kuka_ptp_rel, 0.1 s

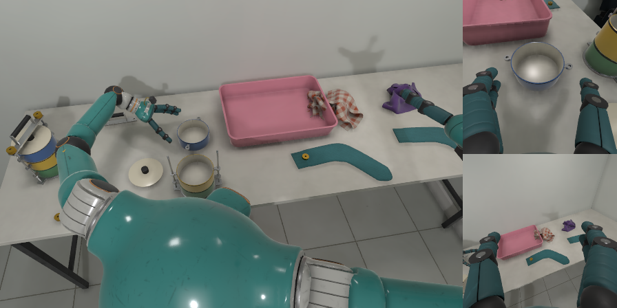R joints 26 83 50 125 -93 84 -57, 386 -375 573, 93 22 -29, 20 -98 -9, 126, tips 0 -75 146, 12 74 147, -12 74 147. L joints 42 58 -26 54 120 -80 -2, 528 355 84, 19 -80 -58, -97 -23 0, 126, tips 0 75 146, 12 -74 146, -12 -74 147. Torso joints 481. Base. Camera -158 -125 987, 56 19 -81, 33 -94 0

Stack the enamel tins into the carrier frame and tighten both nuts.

R: PTP_REL {A1 -0.02, A2 -0.05, A3 0.09, A4 0.00, A5 0.02, A6 0.06, A7 -0.04}
L: PTP_REL {A1 -0.06, A2 0.04, A3 0.02, A4 0.15, A5 0.01, A6 0.06, A7 0.07}
SET_base({forward 0.4, left 1.7, turn_left -0.22})
